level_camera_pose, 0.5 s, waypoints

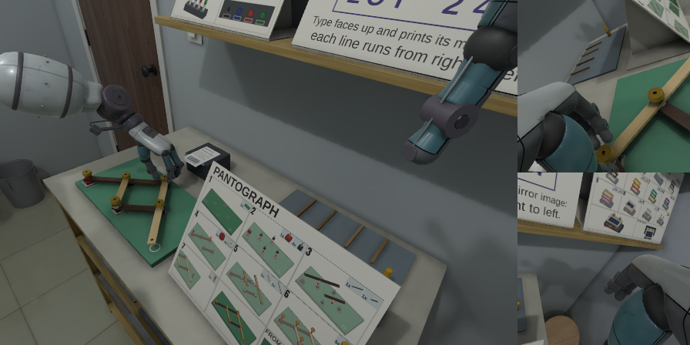R 191 87 173, 0 100 -1, 100 0 7, 119, tips 21 -14 152, 30 130 154, 6 130 155. L -276 542 725, 8 100 -2, -97 8 22, 30, tips 23 -33 153, 33 -83 155, 9 -84 155. Base. Camera 609, 3 58 81, 100 -6 0
R548522293500600499600500507119t500500500i500500500m500500500 L431635431508600498403508522030t500500500i500500500m500500500 B500500500

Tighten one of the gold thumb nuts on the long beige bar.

L431635431509600498403509522017t499494500i500507500m500507500
